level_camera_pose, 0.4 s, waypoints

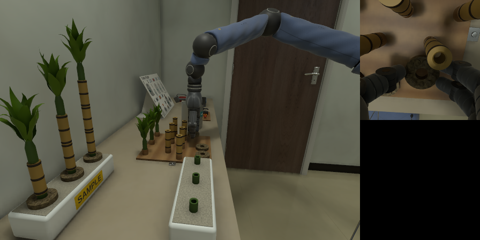R 61 286 767, 0 100 0, 12 0 99, 44, tips 0 -32 176, 15 33 178, -15 35 178. Base. Camera 344, 0 29 96, 100 -1 0
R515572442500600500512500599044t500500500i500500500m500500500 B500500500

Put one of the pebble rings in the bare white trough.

R515571442500600500512500599029t500512497i500491498m500490498
